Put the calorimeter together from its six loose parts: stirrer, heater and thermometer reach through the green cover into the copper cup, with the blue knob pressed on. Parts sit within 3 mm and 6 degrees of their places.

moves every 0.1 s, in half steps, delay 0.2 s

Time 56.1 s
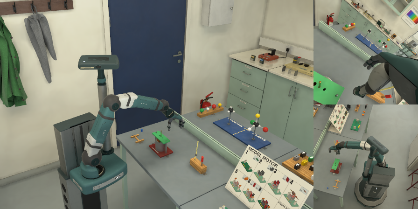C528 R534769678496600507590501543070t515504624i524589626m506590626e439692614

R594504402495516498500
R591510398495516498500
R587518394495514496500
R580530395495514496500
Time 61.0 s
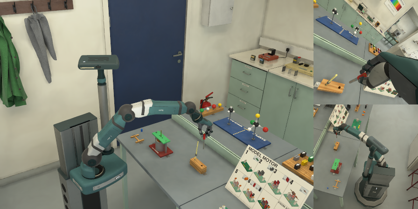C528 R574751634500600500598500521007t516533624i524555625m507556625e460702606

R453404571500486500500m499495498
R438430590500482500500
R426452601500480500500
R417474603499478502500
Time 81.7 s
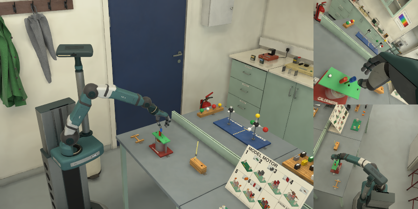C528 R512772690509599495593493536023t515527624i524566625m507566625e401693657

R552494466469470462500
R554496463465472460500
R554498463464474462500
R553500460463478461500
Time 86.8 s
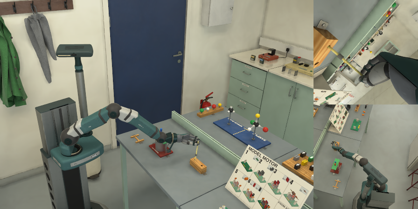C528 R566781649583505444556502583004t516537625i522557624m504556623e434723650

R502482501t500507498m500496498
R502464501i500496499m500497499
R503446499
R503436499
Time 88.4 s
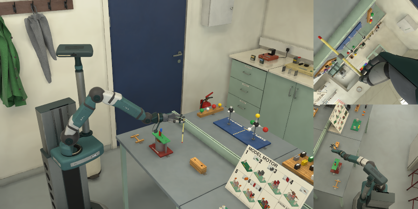C528 R541750670589503455545501589003t515538625i521555624m504555622e410698655

R411488548501488498500
R413492542499488497500
R425498535499490497500
R440500526501492498500
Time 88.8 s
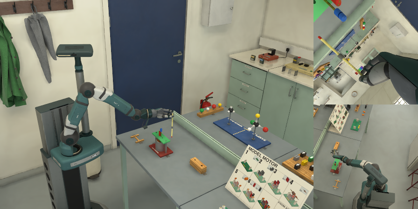C528 R523747681593501463537500593003t515538625i521555624m504555622e396691655

R460502517
R473502512500496500500
hold
hold
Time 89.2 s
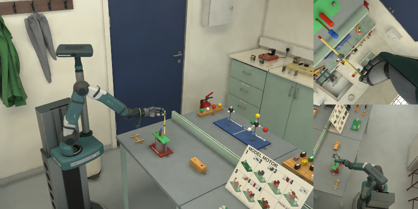C528 R512746686594500467533500594003t515538625i521555624m504555622e388687655

R500500500
hold
hold
hold
hold
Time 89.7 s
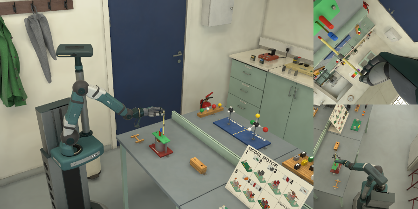C528 R511747686595500468532500595003t515538625i521555624m504555622e387687655

hold
R497508507497498503500
R493516515495496506500
R494518513
R497516507
R499510502
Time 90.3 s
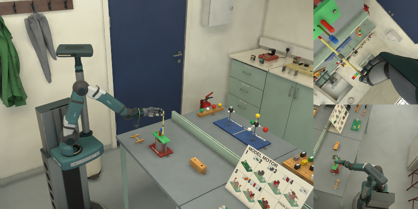C528 R510749688595502469531503595003t515538625i521555624m504555622e387687655

hold
hold
hold
hold
hold
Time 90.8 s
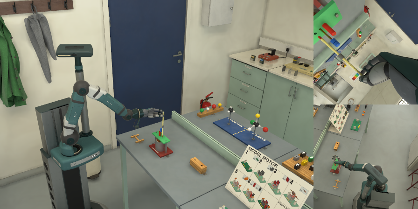C528 R510750689595502469531503595003t515538625i521555624m504555622e388687655

R500508500497500501500
R500516500497500503500
R500518500
R500516500
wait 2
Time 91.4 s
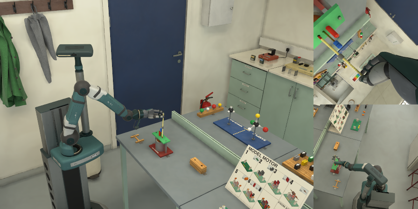C528 R510753689595503469531505595003t515538625i521555624m504555622e389688656

hold
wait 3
R498492499
R498480499
R500472500
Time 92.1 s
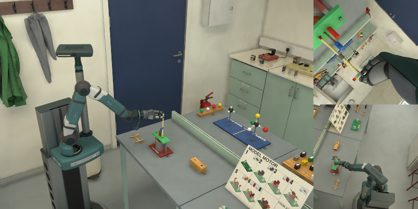C528 R510753689595503469531505595003t515538625i521555624m504555622e389688656

R500472500
hold
R500494500
hold
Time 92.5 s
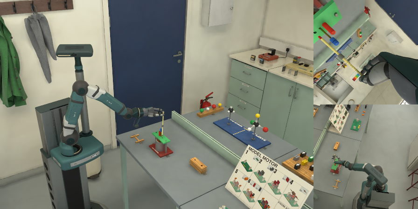C528 R510749689595503469531505595003t515537625i521555624m504555622e386687655

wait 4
R500506500
R500514500501500498500
hold
hold
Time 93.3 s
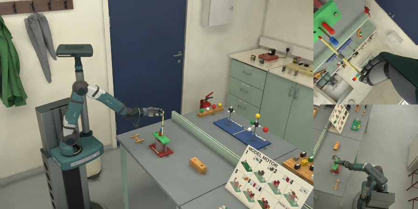C528 R510749689595503469531505595003t515537625i521555624m504555622e386687655

hold
R500500500
hold
hold
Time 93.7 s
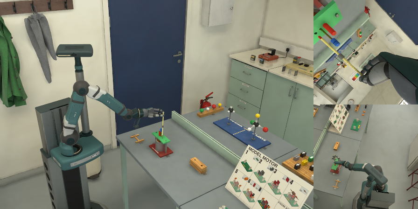C528 R510750689595502469531504595003t515537625i521555624m504555622e387687655

hold
R498508499499500502500
R500516500500500504500
R500520500
R500516500
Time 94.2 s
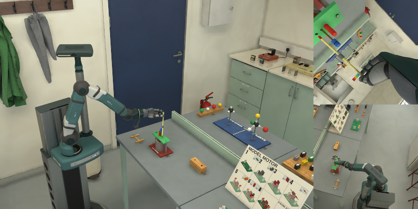C528 R510751689595503469531505595003t515537625i521555624m504555622e388687655

hold
hold
hold
R500504500
hold
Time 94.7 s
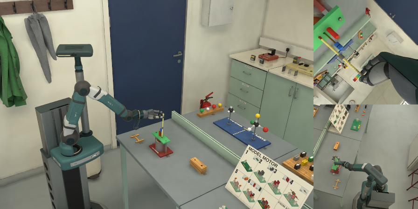C528 R510754689595504469531505595003t514538625i521555624m504555622e389688656

hold
R500492500
R500480500
R500472500
R498472499
R498484499
hold
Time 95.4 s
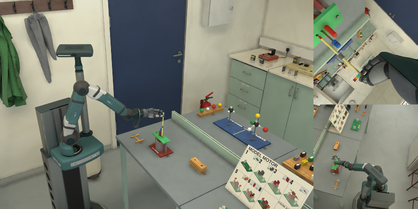C528 R510750689595504469530505595003t515537625i521555624m504555622e387687655

hold
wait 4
R502502501499500497500
R502506501
R502510501499500497500
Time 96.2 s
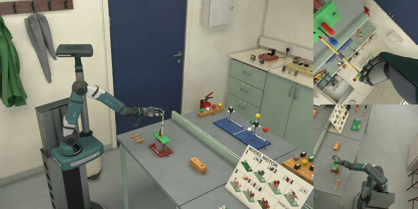C528 R510748689595504469530505595003t515537625i521555624m504555622e386687655

R500510500
hold
hold
hold
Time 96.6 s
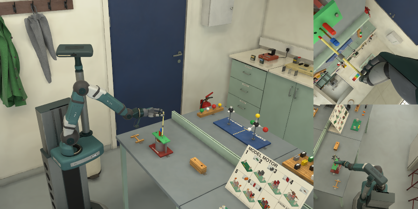C528 R510750689595502469530505595003t515537625i521555624m504555622e387687655

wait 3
R501508498
R503516499501500503500
R503520499
R500516500
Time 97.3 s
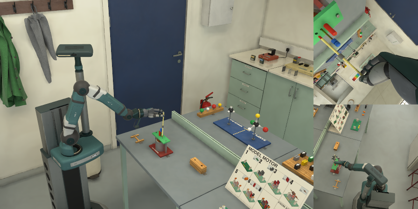C528 R510751689595502469531505595003t515537625i521555624m504555622e388687655

R500510500
R500504500
hold
hold
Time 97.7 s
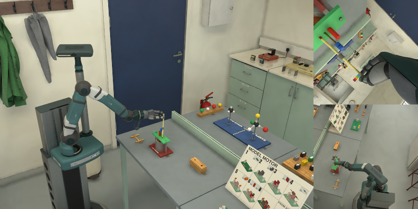C528 R511754689595504469531505595003t515537625i521555624m504555622e390688656

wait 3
R500518500
R500538500
R500552500
R500554500
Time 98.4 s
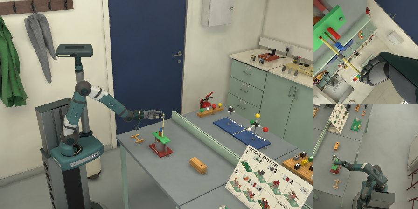C528 R511755689595503469531505595003t515537625i521555624m504555622e391688656

R498552499
R500550500
R500538500
R500524500
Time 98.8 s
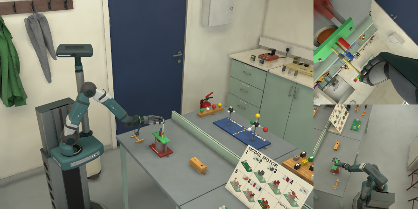C528 R511766689595504469531505595003t515537625i521555624m504555622e398692659

R498510499
hold
R500500500
hold
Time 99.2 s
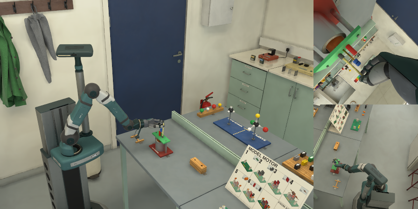C528 R511772689595504469531505595003t515537625i521555624m504555622e402694660

Rt500505498i500497499m500498499
Rt500502500i500499500m500499500
Rt500499500i500501500m500501500
Rt500497500i500503500m500503500
Rt500495500i500505500m499505500
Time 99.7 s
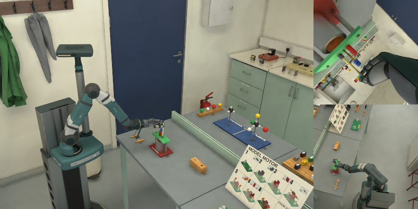C528 R511772689595504469531505595004t515537625i521556625m504555623e402694660

Rt500492499i501508500m501508501
Rt500495500i502505501m502506502
Rm502503502
R496500500
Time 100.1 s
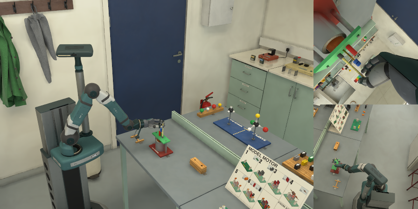C528 R511772689595504469531505595016t515531625i522562625m504562623e402694660

R480500504500498500500m501500501
R462494512500496500500
R447476516500494500500
R440456517500492500500
